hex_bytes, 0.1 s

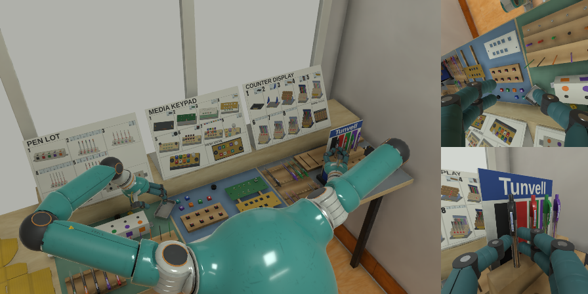R 485 1089 1317, 22 -3 97, 97 -1 -22, 6, tips 0 -12 146, 12 11 147, -12 12 147. L -223 1024 966, 44 86 23, -88 47 -7, 50, tips 0 34 145, 12 -33 147, -12 -32 146. Base. Camera 1259, 0 63 78, 100 0 0

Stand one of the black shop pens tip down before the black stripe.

800800800800800800F4F8007CC80D80082780C80083580D8008008008008008009AF800800800800800800800800800800800800
